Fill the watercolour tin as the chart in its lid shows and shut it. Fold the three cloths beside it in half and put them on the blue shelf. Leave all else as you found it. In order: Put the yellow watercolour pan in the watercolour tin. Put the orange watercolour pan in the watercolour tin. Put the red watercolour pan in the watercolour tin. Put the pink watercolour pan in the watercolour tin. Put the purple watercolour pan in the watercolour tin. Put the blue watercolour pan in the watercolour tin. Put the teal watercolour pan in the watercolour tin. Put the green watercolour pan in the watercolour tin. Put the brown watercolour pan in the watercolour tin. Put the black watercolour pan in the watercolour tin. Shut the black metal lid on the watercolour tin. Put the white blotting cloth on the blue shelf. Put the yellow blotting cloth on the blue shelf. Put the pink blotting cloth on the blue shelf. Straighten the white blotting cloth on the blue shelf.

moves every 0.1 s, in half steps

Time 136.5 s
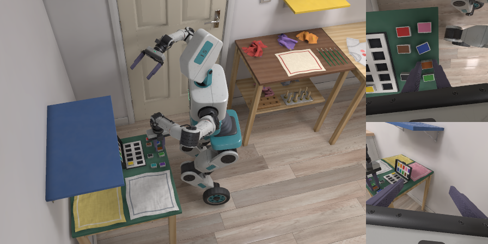C550 R438835630440538430424500565128e513840738 L470901539500600500595500532031e512803485

L493472498
L486468494500502500500
L458478480
L428492466500504500500
L414500460500504500500
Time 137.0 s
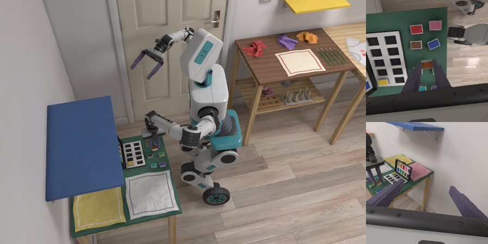C550 R438835630440538430424500565128e513840738 L460895535500600500595500530031e511803485

L412500461500504500500
L412500461500506500500
L411502459499506503500
L413502458499504503500
L417500464499504503500
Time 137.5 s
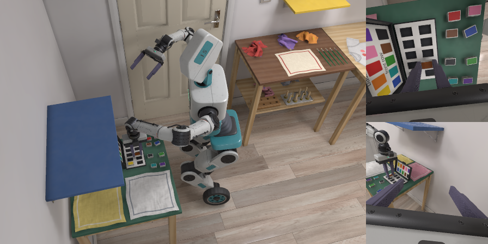C550 R438835630440538430424500565128e513840738 L436895524501600500597499526031e499807490

L441508475
L470514486
L490514495
L497510499
L500506500
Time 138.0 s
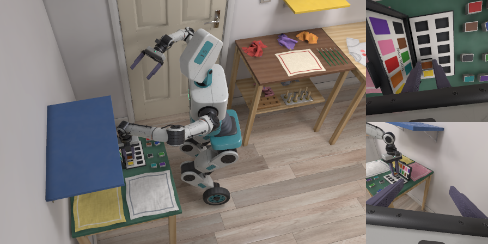C550 R438835630440538430424500565128e513840738 L428898520500600500597500525031e494810492

hold
hold
L500502500
L501504502
L501506502
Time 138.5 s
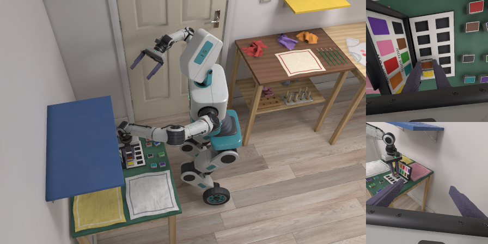C550 R438835630440538430424500565128e513840738 L428899521500600500597500525031e494810492

L500506500
L500506500
L500506500
L500508500
L500508500
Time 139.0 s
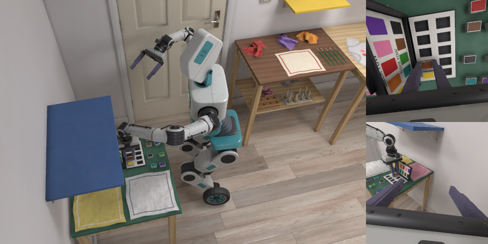C550 R438835630440538430424500565128e513840738 L428901521500600500597500525031e494811492

L500506500
hold
hold
L500502500
L500500500500500500506
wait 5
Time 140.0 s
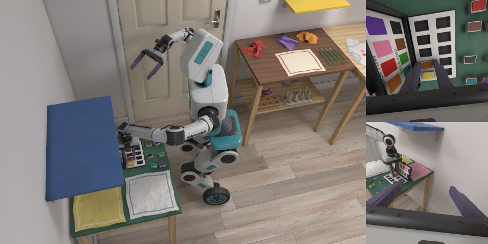C550 R438835630440538430424500565128e513840738 L428901521500600500597500525037e494811492

L500490500
L503480503
L512476519
L525480538
L538488559e507488502
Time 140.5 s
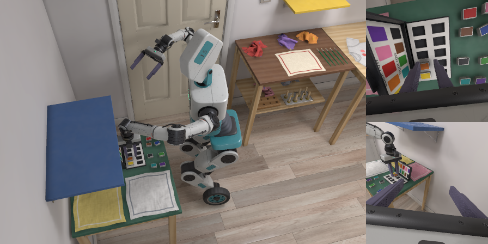C550 R438835630440538430424500565128e513840738 L431897525500600500597500525037e495808492

L550496577e503494501
L556500583e499490509
L554500584e492496509
L554500584e488496514
L553502580e483496520
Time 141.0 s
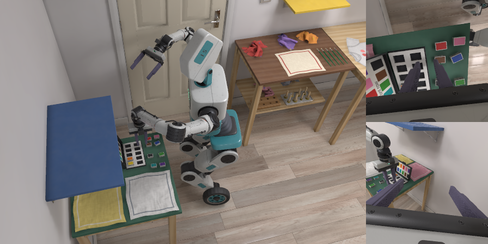C550 R438835630440538430424500565128e513840738 L445896547499600499597501525037e494806495

L542506566e481504514
L529512545e483508512
L516520522
L504522507
L500520500
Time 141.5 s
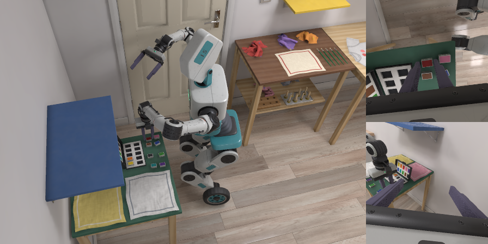C550 R438835630440538430424500565128e513840738 L452900558499600499597501525037e490807498

L500516500
hold
hold
L499500498500500500497
hold
hold
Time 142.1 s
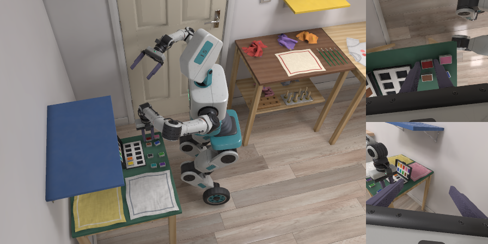C550 R438835630440538430424500565128e513840738 L452902558500600500597500525037e490808498

hold
L500500500500500500497
hold
L500500500500500500497
hold
L500500500500500500497
L500500500500500500497
L500500500500500500497
hold
L500500500500500500497
L500498500
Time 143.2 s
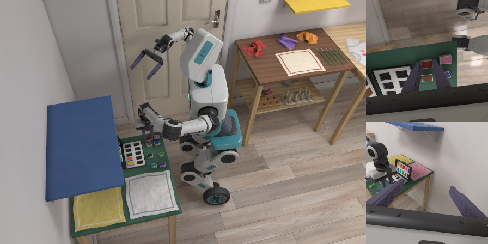C550 R438835630440538430424500565128e513840738 L452902557500600500597500525031e490808498

L500492500
L498482501
L497474499
L494470494
L474478472
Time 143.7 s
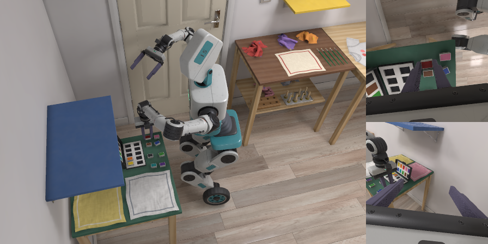C550 R438835630440538430424500565128e513840738 L451896556499600500597501525031e492806498

L455490451
L447498439
L444500436
L441500435
L441500435
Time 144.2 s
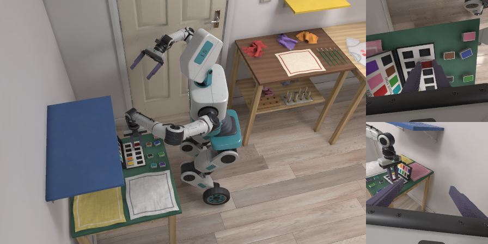C550 R438835630440538430424500565128e513840738 L435895539500600500597500525031e492811493

L443500434
L448502441
L467508462
L484514484
L494514496
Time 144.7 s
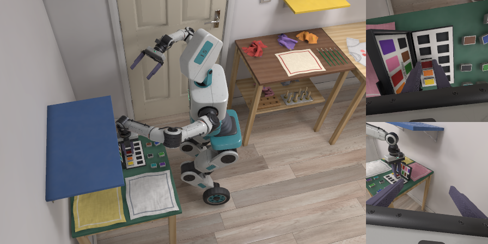C550 R438835630440538430424500565128e513840738 L426897528500600500597500525031e490814493

L497510499
L500506500
hold
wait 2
L500502500
L500504500
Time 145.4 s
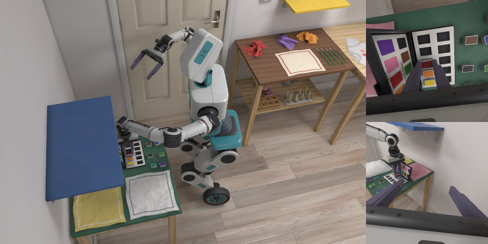C550 R438835630440538430424500565128e513840738 L426899528500600500597500525031e490815493

L500506500
L500506500
L500506500
L500506500
L500508500
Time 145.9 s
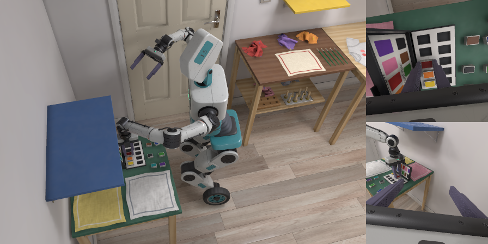C550 R438835630440538430424500565128e513840738 L426900528500600500597500525031e490815492

L500510500
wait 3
L500502500
L500500500500500500506
hold
hold
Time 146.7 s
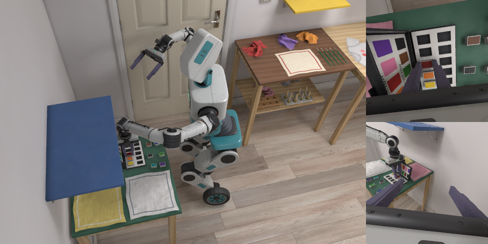C550 R438835630440538430424500565128e513840738 L426901528500600500597500525037e490816492

hold
hold
hold
L500490500
L503482503
L514476512
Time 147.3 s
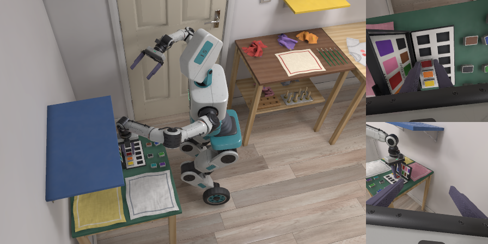C550 R438835630440538430424500565128e513840738 L427898529500600500597500525037e490815492

L529478526500502500500
L548486544
L564496557500502500500
L571500563e511488496
L571500563501502497500
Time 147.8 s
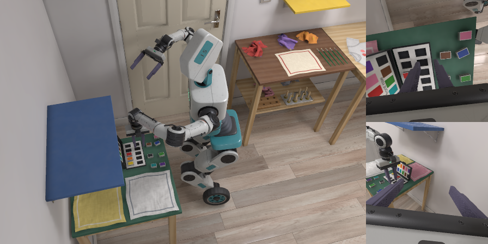C550 R438835630440538430424500565128e513840738 L442896543499600499597501523037e494810492

L571502563501502497500
L573500563501504497500
L573500563
L568502560
L551506547500502500500
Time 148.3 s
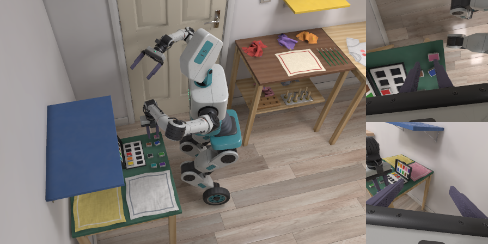C550 R438835630440538430424500565128e513840738 L461896560500600499598500521037e494805496

L533512529
L515520514
L505524503
L500520500
L500514500
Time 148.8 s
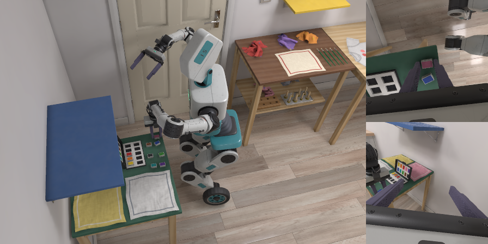C550 R438835630440538430424500565128e513840738 L464901562500600500598500520037e492804499

hold
L500502500
L500500500500500500497
hold
hold
L498500501500500500497
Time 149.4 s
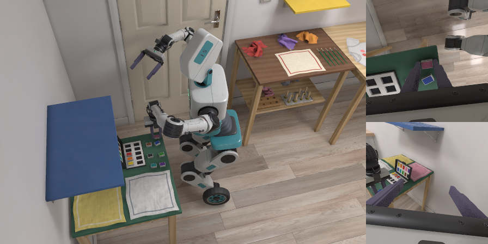C550 R438835630440538430424500565128e513840738 L464902562500600500598500520033e491804499

L498500501500500500497
L500500500500500500497
L500500500500500500497
hold
L500500500500500500497
L500500500500500500497
L500500500500500500497
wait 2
L500490500500500500497
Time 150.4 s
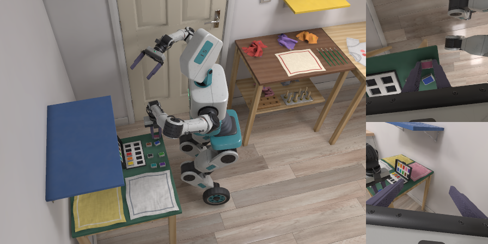C550 R438835630440538430424500565128e513840738 L464902562500600500598500521031e491804499

L499480498
L494472496
L486470490
L458478474
L432492457500498500500
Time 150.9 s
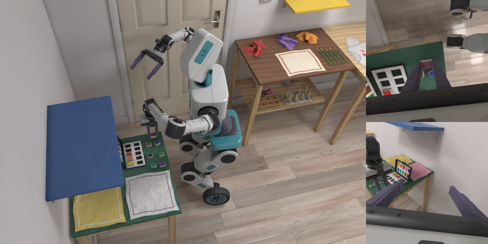C550 R438835630440538430424500565128e513840738 L457895558500600500598500521031e494804497

L418500446500496500500e493528483
L415500445
L418500446500498500500
L418500446
L416502447499498503500
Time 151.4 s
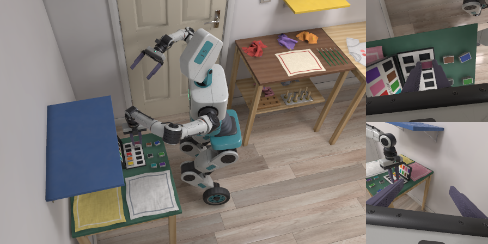C550 R438835630440538430424500565128e513840738 L434895543501600501597499523031e490810495

L421502450499496503500
L445508465
L471514482
L487514494
L496510499
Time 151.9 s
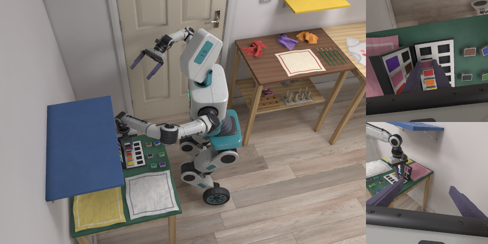C550 R438835630440538430424500565128e513840738 L424898536500600500597500525031e486814497

hold
hold
L500500500
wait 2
L500502500
L501504502
